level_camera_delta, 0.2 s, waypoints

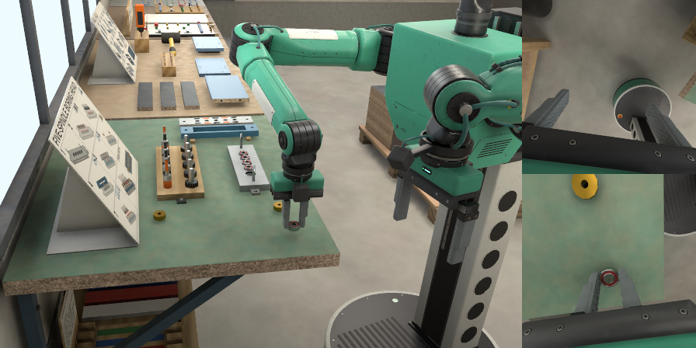R 98 636 1011, 0 100 0, 98 0 19, 26. L 260 418 646, 0 100 0, -42 0 91, 110. Base. Camera 675, 2 46 89, 100 -4 0

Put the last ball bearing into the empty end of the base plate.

R484476540500500500475 L500500500500500500500 B500500500
